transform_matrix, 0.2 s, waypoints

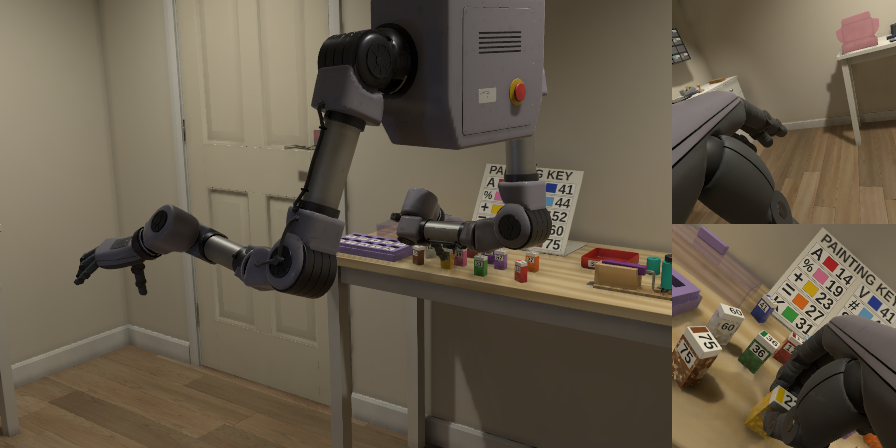R 342 -386 45, 5 -30 -95, 19 -94 30, 14, tips 15 32 124, 22 61 125, 5 61 125, -11 40 64, -27 38 58. L 532 435 123, 49 -8 -87, -72 -60 -34, 96, tips 15 12 123, 26 -105 124, 5 -106 125, -16 -106 122, -40 -102 103. Base. Camera -894 1155 572, 71 -67 -22, -69 -72 -3
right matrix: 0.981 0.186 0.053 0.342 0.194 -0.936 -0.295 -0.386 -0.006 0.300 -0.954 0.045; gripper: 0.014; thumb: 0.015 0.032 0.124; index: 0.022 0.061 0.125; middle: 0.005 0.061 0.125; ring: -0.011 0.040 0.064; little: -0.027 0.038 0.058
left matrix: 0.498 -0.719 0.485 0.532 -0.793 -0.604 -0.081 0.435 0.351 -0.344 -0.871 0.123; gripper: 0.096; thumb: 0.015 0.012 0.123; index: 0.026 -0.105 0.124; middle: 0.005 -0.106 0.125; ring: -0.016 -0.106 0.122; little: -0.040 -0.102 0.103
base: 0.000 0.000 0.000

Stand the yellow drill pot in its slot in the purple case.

right matrix: 0.981 0.186 0.054 0.342 0.193 -0.935 -0.296 -0.386 -0.005 0.301 -0.954 0.068; gripper: 0.000; thumb: 0.017 0.049 0.119; index: 0.021 0.053 0.123; middle: 0.005 0.054 0.122; ring: -0.011 0.040 0.061; little: -0.027 0.038 0.056
left matrix: 0.498 -0.719 0.485 0.533 -0.793 -0.604 -0.081 0.435 0.351 -0.344 -0.871 0.123
